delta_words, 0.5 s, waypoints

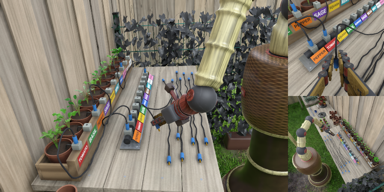R 14 490 742, -45 65 61, 80 -1 60, 12. Base. Camera 579, -3 45 89, 100 7 0

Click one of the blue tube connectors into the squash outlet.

R left 44 up 22 away 95 tipaway 25 ccw 13 tipleft 23 close 12 B500500500
